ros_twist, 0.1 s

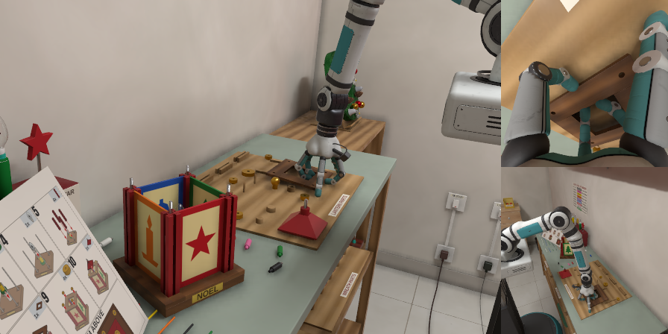R 482 -230 9, 6 0 -100, 100 -3 6, 39, tips 0 -28 131, 108 -35 133, 15 23 130, -15 23 130, -108 -35 134. Base. Camera 155 1086 526, 36 -87 -34, -91 -40 6

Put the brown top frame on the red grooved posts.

twist: {linear: {x: -0.006, y: 0.005, z: 0.055}, angular: {x: 0.00, y: 0.00, z: 0.00}}
gripper: {position: 0.023}
thumb: {thumb_x: 0.000, thumb_y: 0.000, thumb_z: 0.000}
index: {index_x: 0.000, index_y: 0.000, index_z: 0.000}
middle: {middle_x: 0.000, middle_y: 0.000, middle_z: 0.000}
ring: {ring_x: 0.000, ring_y: 0.000, ring_z: 0.000}
little: {little_x: 0.006, little_y: 0.003, little_z: 0.016}
cmd_vel: {linear: {x: 0.000, y: 0.000}, angular: {z: 0.00}}
